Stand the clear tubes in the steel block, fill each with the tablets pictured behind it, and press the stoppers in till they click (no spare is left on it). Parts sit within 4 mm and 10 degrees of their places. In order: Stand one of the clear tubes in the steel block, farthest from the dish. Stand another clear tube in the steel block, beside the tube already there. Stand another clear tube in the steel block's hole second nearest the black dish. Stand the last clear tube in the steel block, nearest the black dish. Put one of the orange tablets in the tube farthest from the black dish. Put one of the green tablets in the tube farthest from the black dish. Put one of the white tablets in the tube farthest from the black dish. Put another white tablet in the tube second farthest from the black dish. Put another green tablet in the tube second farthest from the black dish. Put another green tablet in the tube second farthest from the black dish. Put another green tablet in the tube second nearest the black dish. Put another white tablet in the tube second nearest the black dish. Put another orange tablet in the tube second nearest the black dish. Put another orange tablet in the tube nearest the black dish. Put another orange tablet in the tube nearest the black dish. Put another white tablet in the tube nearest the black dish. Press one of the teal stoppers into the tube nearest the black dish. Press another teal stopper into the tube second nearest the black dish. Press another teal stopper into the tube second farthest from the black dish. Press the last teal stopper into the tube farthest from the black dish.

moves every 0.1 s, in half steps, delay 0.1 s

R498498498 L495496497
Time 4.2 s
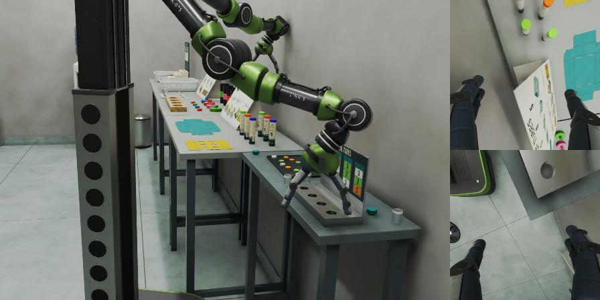C515 R559602501500600500599500487126t500425646i512574647m488574647e502519533 L549549808500600500401500513126t500575645i512426647m488426647e512484738

hold
hold
L497498497
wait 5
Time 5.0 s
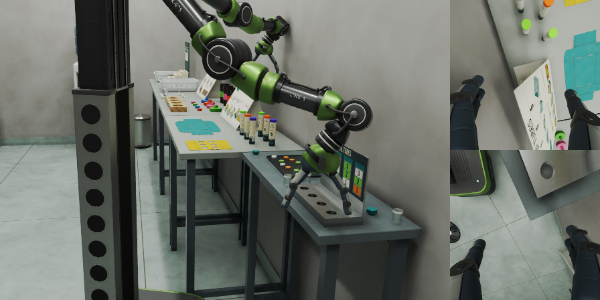C515 R559602501500600500599500487126t500425646i512574647m488574647e502519533 L549549808500600500401500513126t500575645i512426647m488426647e513484738

R496500499 Lt500499500i500501500m500501500
R500508500499500494500 L498496492503504497500t500491500i500509500m500509500
R504516501500500490500 L499496488507508492500t500488500i500512500m500512500
R510528506498500480500 L501496477510514488500t500489500i500511500m500511500
R510532510496502474500 L504496471515518482500t500489500i500511500m500511500
R504528518493502467500 L504498460517520476500t500489500i500511500m500511500
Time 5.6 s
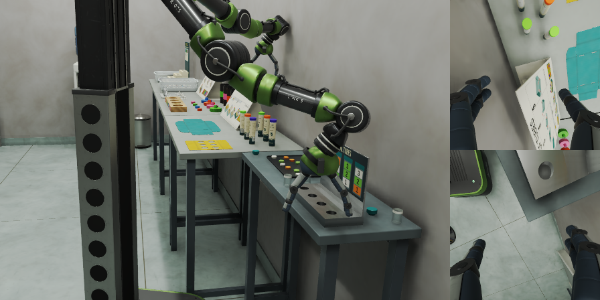C515 R561606501507600499599493487126t500425646i512574647m488574647e499522534 L550549806504600503402504518106t500562646i512439647m488439647e509498733

R494512528490504463500 L502500453520522469500t500489500i500511500m500511500
R476488540489506459500 L492504446521518465500t500489500i500511500m500511500
R458464552489508459500 L483510442520512461500t500489497i500511496m500511496
R442440562489510457500 L464520438516500460500t500489492i500511491m500511491
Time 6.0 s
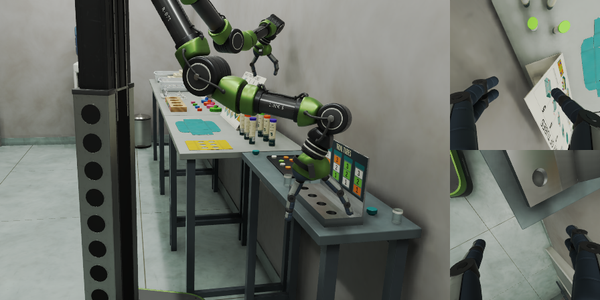C515 R560607506527596493595472486126t500425646i512574647m488574647e480535544 L551550798523596513406518530079t500549646i512453647m488453647e499518720

R433422568489510457500 L447530436511488459500t500488486i500513485m500513485
R429408571491510459500 L433540439506474462500t500488487i500511488m500511488
R432402572492510463500 L426544442503464469500t500493498i500504499m500504499
R438400573491512467500 L425546449500460473500t500499497i500501498m500501498
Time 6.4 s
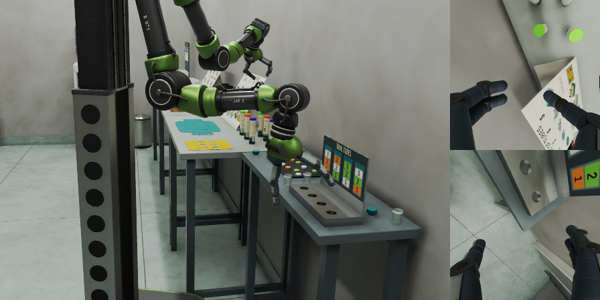C515 R550594518549586485584449483126t500425646i512574647m488574647e455544556 L543555789543588523411537525047t500533632i512469632m488469632e485533706

R444402574490514472500 L428546450497458478500t500496498i500503498m500503498
R448402571488516474500 L431544454498458480500t500486493i500511495m500511495
R449402566490514473500 L434542453496456482500t500501500i500499500m500499500
R444400553491508469500 L436540452496456482500t500503499i500498499m500498499
